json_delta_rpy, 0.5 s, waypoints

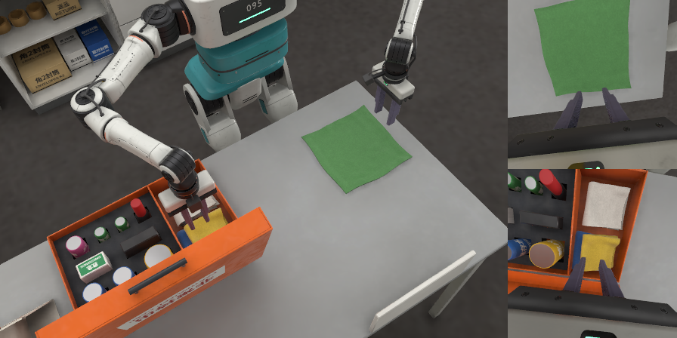R 498 -403 149, 0 0 -100, 0 100 0, 32. L 459 254 98, 0 0 -100, -100 0 0, 48. Base. Camera 1114 -496 1253, -51 22 -83, 51 86 -8

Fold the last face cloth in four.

{"right": {"position": {"x": -35.5, "y": 142.2, "z": -3.8}, "rotation": {"roll": 0.2, "pitch": 0.1, "yaw": 34.4}, "grip": 0.37}, "left": {"position": {"x": 3.1, "y": -0.3, "z": -21.6}}}
